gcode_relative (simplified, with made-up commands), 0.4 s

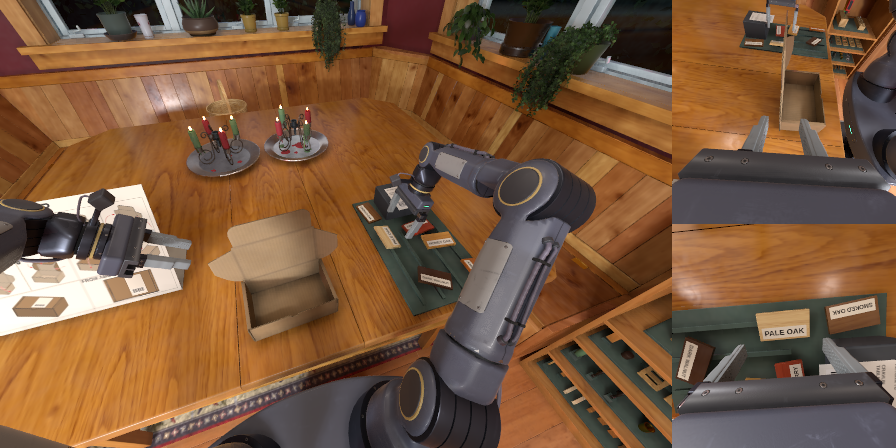R 517 -378 860, 0 27 -96, 100 2 1, 110. L 442 184 1004, 5 -77 -64, -100 -7 0, 44. Base. Head -17 46. Camera 50 -24 1420, 66 -20 -72, -29 -96 0

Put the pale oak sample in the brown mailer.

T1 G91 G1 X-0.2 Y11.7 Z-45.9
